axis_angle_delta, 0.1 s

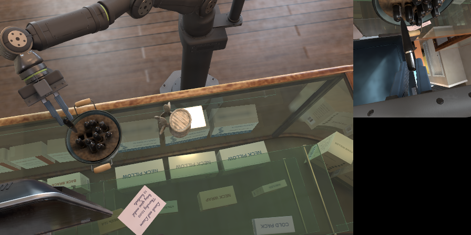R 539 577 212, -35 77 -54, -91 -42 0, 15. Camera 305 911 961, -8 -36 -93, -98 18 2

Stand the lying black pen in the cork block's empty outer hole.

position: 0.0 0.3 -2.3; rotation: -0.32 0.19 -0.93 1.1; gripper: 0.0
